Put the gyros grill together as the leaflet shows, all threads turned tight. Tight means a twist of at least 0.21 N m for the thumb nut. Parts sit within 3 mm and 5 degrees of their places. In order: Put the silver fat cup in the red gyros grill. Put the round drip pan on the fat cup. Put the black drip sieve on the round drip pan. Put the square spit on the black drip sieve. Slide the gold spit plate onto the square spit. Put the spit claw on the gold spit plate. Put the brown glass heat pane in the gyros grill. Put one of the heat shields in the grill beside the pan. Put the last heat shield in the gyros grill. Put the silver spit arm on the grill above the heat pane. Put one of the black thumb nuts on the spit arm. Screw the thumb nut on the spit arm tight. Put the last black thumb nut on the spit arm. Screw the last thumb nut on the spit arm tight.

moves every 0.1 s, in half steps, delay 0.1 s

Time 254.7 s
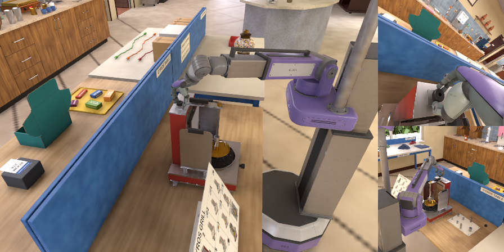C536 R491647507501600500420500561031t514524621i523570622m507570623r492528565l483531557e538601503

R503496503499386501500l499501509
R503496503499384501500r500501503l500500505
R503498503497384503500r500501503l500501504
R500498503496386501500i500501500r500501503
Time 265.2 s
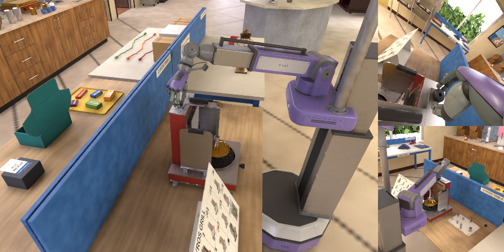C536 R491648507499600501455500411033t515524621i524571623m507572623r492531578l482532570e525602537

R503496503
hold
hold
Rt500502500i499499500m500497500
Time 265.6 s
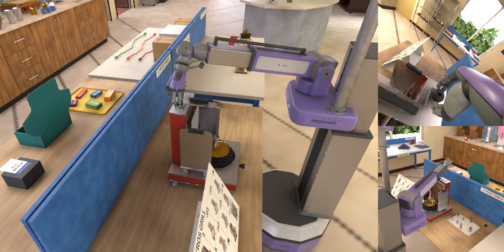C536 R491648507499600500468500405033t515524621i524571623m507572623r492531578l482532570e521602538

R503498503500502500500t500504500i499497500m500495500
R503498503500504500500
R504498501500504500500t500504500m500495500
R503498500500508500500i500497500m500495500
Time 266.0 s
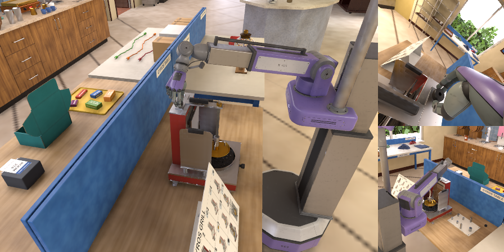C536 R491648507500600500466500406027t515527622i523569623m507568623r492531578l482532570e522602538

R501498501500516500500t500498500m499500500
R501498501500550500500i500497500
R504498501500586500500t501504499i500501500m500496499
R504498501500610500500t502513497i499496499m500492498r500499497l501499498
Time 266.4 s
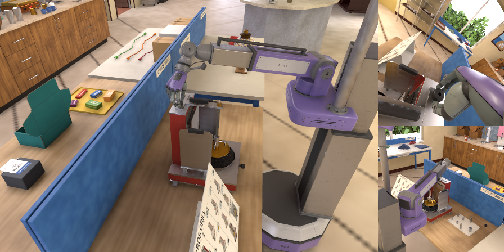C536 R491648507500600500446500416027t514525622i524567623m506567623r492531578l482532570e525602537

R503496503501614501500t503521494i499492498m500488496r500499496l501499496
R503496500500614503500t503521493i499490498m499488495r500499496l502499496
R503498500500614503500i499490498m499488495r500499496l502500496
R503498500500614503500r500499496l502500496
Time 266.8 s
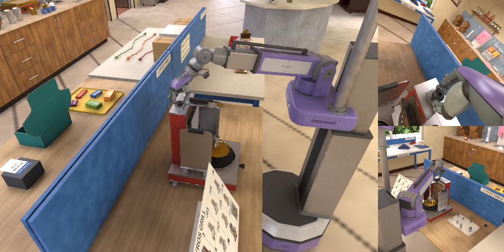C536 R491648507501600500403500477022t514528622i524567623m506565623r492530575l483531566e540602526

R501496501501614501500r500499496l501499496
R501496501503616500500r500499496l501499496
R501496501503616500500r500499496l500499496
R501496501503616500500
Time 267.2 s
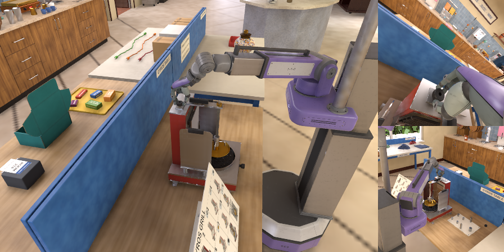C536 R491648507500600500415500552022t515529621i524567623m505565623r492529571l484530561e541602508

R500496503500614500500r500499496l500500498
R500496503500614500500r500499496l500501498
R500496503501606499500
R500496503503570497500
